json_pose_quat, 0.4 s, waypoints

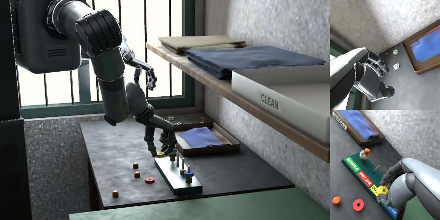R 308 -291 104, 1 -1 -100, 100 -2 1, 18, tips 16 27 124, 25 61 124, 6 62 124, -14 43 56. L 532 211 190, 4 -1 -100, -100 8 -4, 35, tips 17 -21 124, 26 -72 125, 6 -73 124, -15 -73 121. Base. Camera -443 -1588 633, 49 83 -26, 86 -51 -1
{"right": {"position": [0.308, -0.291, 0.104], "rotation": [0.006, 0.714, 0.700, 0.002], "gripper": 0.018, "thumb": [0.016, 0.027, 0.124], "index": [0.025, 0.061, 0.124], "middle": [0.006, 0.062, 0.124], "ring": [-0.014, 0.043, 0.056]}, "left": {"position": [0.532, 0.211, 0.190], "rotation": [0.013, -0.678, 0.734, -0.018], "gripper": 0.035, "thumb": [0.017, -0.021, 0.124], "index": [0.026, -0.072, 0.125], "middle": [0.006, -0.073, 0.124], "ring": [-0.015, -0.073, 0.121]}, "base": [0.000, 0.000, 0.000]}

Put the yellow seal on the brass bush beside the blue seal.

{"right": {"position": [0.350, -0.335, 0.107], "rotation": [0.006, 0.714, 0.701, 0.002], "gripper": 0.004, "thumb": [0.020, 0.049, 0.118], "index": [0.024, 0.051, 0.121], "middle": [0.006, 0.053, 0.120]}, "left": {"middle": [0.006, -0.072, 0.124]}}
